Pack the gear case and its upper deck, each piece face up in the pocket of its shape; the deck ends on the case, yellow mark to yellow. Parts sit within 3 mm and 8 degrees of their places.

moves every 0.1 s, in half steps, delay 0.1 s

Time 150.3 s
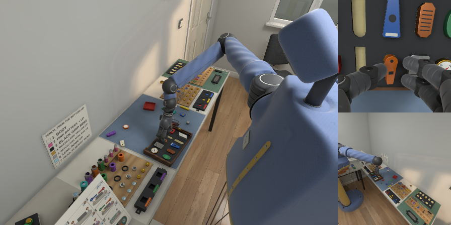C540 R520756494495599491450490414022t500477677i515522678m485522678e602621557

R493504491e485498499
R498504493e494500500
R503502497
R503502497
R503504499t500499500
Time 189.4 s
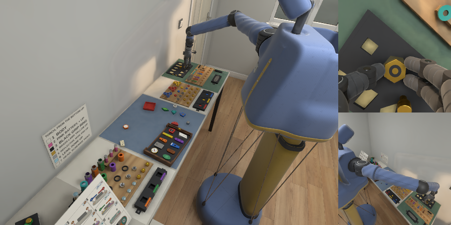C540 R573762755500600500523500403029t500474677i515524678m485526678e648622693

R503494499500468500500
R505494498500464500500
R505496498500466500500
R505496498500470500500
R504496499500480500500
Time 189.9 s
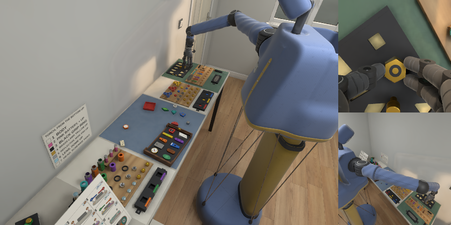C540 R573762755500600500549500413028t500474677i515523678m485526678e648622693

R504496499500488500500
hold
Rt500503499i500499500
Rt500501500i500499500m500499500
Rt500499500i500501500m500501500
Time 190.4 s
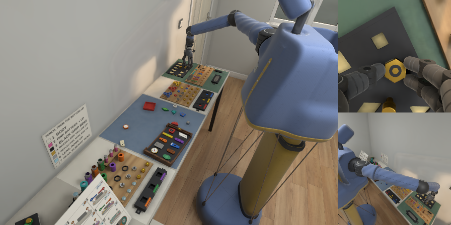C540 R573762755500600500556500417028t500474677i515523678m485526678e648622693

Rt500498500i500502500m500502500
Rt500496500i500504500m500503500
Ri500505500
hold
hold
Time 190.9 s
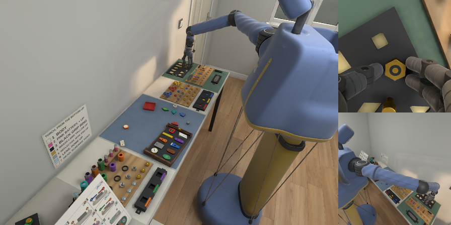C540 R573762755500600500555500417036t500470677i515527678m485529679e648622693

hold
Ri500501500
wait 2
R501474496t500502499i500499500m500498499
R498454493502506501500t500505499i500497500m500495499
R491452490500534500500t500501500i500499500m500498500
R482464485500562500500t500503499i500498499m500497499
